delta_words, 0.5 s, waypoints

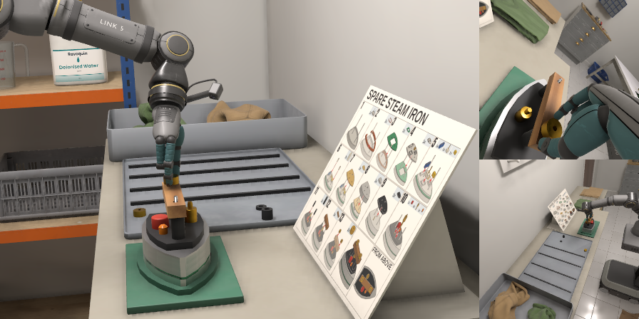R -124 316 1192, 0 100 1, -15 1 -99, 19, tips 14 18 104, 13 62 106, 6 37 58. Base. Camera 467, -1 24 97, 100 4 0

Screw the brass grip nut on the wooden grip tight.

R down 1 away 1 ccw 73 open 1t500500500i500500500m500499504 B500500500
